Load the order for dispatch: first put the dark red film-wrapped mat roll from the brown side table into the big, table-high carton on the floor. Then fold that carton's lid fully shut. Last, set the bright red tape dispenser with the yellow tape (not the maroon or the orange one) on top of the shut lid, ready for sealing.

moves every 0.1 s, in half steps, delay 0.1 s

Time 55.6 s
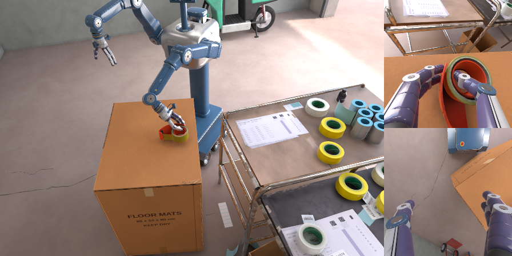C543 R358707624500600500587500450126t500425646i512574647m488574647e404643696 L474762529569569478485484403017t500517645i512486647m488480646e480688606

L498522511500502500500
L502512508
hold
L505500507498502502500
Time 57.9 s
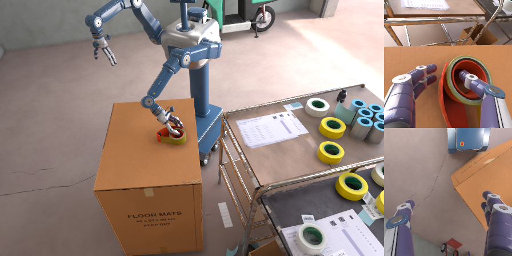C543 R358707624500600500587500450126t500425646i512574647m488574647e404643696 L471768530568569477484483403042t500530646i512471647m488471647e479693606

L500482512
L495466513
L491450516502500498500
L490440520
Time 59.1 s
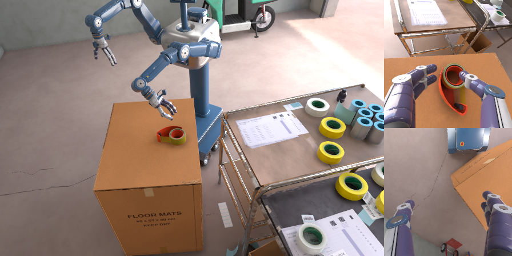C543 R358707624500600500587500450126t500425646i512574647m488574647e404643696 L464741532568569477484483403042t500530646i512471647m488471647e477685611

hold
L511504514
hold
hold
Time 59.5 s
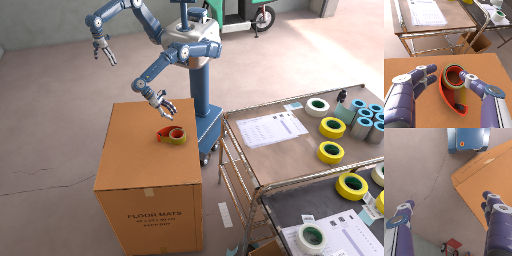C543 R358707624500600500587500450126t500425646i512574647m488574647e404643696 L464741532569569477484484403042t500530646i512471647m488471647e477685610

hold
hold
hold
hold
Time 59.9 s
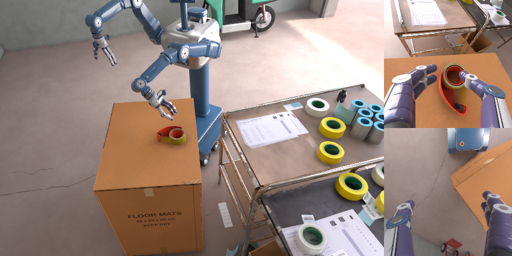C543 R358707624500600500587500450126t500425646i512574647m488574647e404643696 L464741532569569477484484403042t500530646i512471647m488471647e477685610

hold
hold
hold
hold
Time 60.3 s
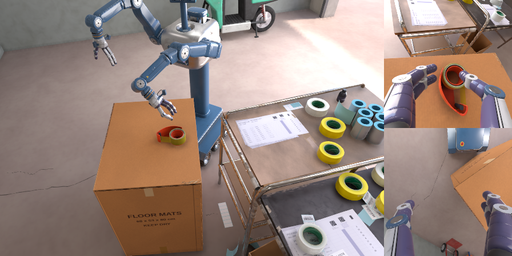C543 R358707624500600500587500450126t500425646i512574647m488574647e404643696 L464741532569569477484484403042t500530646i512471647m488471647e477685610

done
